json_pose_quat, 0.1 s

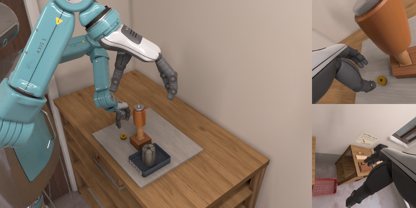R 532 -196 674, 0 0 -100, 100 0 0, 96, tips 15 -12 123, 21 106 124, 4 106 125. L 330 373 113, 0 1 -100, -26 -96 -1, 49, tips 15 -15 124, 24 -79 125, 6 -80 125. Base. Camera 626 -704 1005, -10 81 -58, 99 12 -1
{"right": {"position": [0.532, -0.196, 0.674], "rotation": [0.001, -0.707, -0.707, 0.000], "gripper": 0.096, "thumb": [0.015, -0.012, 0.123], "index": [0.021, 0.106, 0.124], "middle": [0.004, 0.106, 0.125]}, "left": {"position": [0.330, 0.373, 0.113], "rotation": [0.003, -0.991, 0.133, 0.001], "gripper": 0.049, "thumb": [0.015, -0.015, 0.124], "index": [0.024, -0.079, 0.125], "middle": [0.006, -0.080, 0.125]}, "base": [0.000, 0.000, 0.000]}

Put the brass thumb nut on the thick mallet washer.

{"right": {"position": [0.532, -0.196, 0.673]}, "left": {"position": [0.329, 0.373, 0.078], "rotation": [0.001, -0.992, 0.123, 0.000], "gripper": 0.047, "thumb": [0.015, -0.016, 0.124], "index": [0.024, -0.078, 0.125], "middle": [0.006, -0.078, 0.125]}}
